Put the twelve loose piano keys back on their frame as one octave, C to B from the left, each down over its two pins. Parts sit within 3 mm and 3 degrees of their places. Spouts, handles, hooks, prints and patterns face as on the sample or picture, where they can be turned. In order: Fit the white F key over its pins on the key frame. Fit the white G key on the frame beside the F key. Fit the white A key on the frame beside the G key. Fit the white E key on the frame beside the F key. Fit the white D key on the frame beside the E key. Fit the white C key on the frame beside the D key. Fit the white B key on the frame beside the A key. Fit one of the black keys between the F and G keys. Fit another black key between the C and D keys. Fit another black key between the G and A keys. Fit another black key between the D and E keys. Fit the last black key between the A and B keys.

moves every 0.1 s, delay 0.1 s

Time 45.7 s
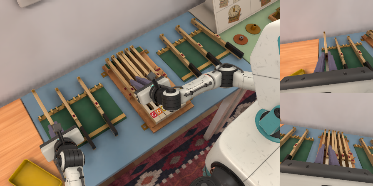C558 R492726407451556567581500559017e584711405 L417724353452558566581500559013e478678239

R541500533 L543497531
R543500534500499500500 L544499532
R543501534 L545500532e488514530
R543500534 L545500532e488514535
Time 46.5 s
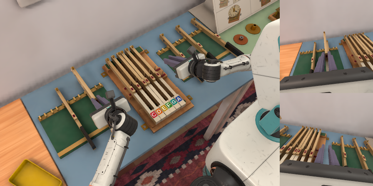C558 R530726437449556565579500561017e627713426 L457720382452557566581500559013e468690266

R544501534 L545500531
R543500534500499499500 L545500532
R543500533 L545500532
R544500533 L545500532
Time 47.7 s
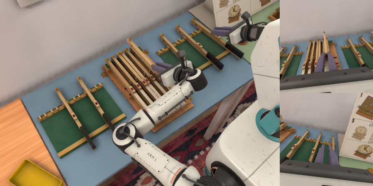C558 R587727482447557563576500565017e691675413 L515721424452558566581500559013e491700333

R514515511 L513505509
R507513505 L506505504
R502509502 L502503501
L500502500
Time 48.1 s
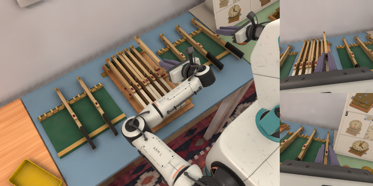C558 R594733488446557562576500565017e693673411 L522723429453557567581499558013e496700338

hold
hold
hold
R500501500500500500513
L500502499500499501500
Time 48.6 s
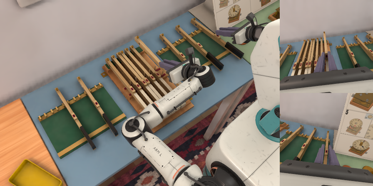C558 R594734488447557562576500565017e693673411 L522724429453557567581499558013e496701338

R500502501 L500504499
R500503502 L500506500
R499504502 L500506500
R499505502 L500506500
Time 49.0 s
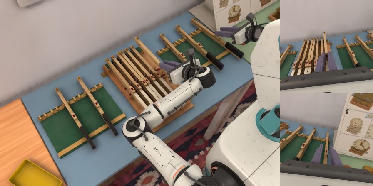C558 R594735489446557562576500565030e692674411 L522725428452557566581500559013e497701338

R500505502 L500505500
R500504502 L500505500
R500504502 L500505500
R500505502 L500505500
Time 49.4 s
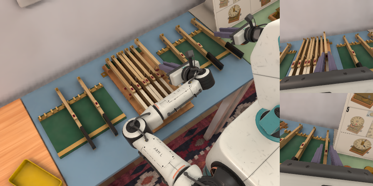C558 R594737489446557562576500565030e692675412 L522728428452557566581500559013e497703337

R500505501 L500505500
R500504501 L500506500
R500504501 L500506500
R500505501 L500505500
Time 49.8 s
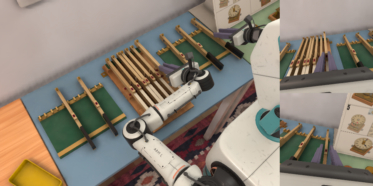C558 R594739490446557562576500565030e691676413 L522730428452557566581500559013e497704337

R500505500 L500505500
R500504500 L500506500
R500503500 L500505500
R500503500 L500505500
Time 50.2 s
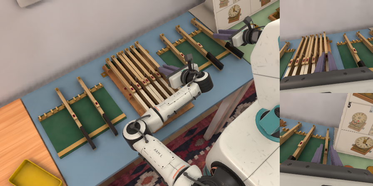C558 R594741490446557562576500565030e691677413 L522733428452557566581500559013e497705336

L500505500
R500501500 L500504500
hold
hold
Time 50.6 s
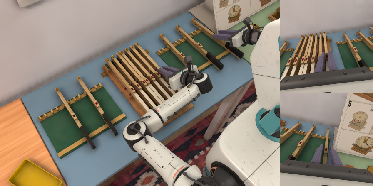C558 R594742490446557562576500565030e691678413 L522735429452557566581500559013e497706336

R500500500500500500470 L501500500500500500510
L500500500500500500504
hold
L500500500
hold
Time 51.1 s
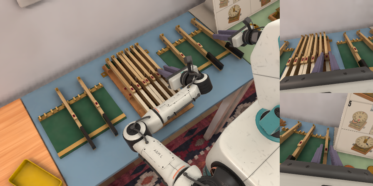C558 R594742490447557562576500565030e691678413 L522735428452557566581500559022e497706336

hold
hold
hold
R500493500 L500495500
R500485500 L500488500
